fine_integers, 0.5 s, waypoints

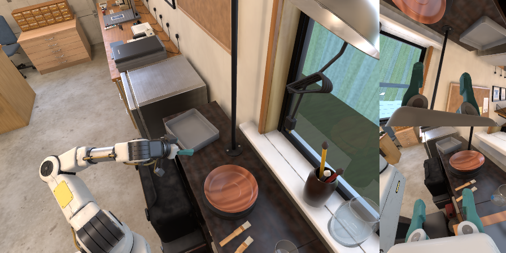R 321 -54 259, 10 89 -45, 99 -9 6, 72. L 378 374 353, 71 32 -63, -40 92 2, 71. Camera 299 -168 987, 15 69 -70, 93 -34 -13
32088,-5411,25867,-16115,-15303,-10478,7200,37836,37402,35279,-4540,22145,2378,7110

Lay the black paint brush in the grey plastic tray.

32164,-5435,25827,-16106,-15299,-10482,7200,43151,28585,36081,2867,24198,5433,4400
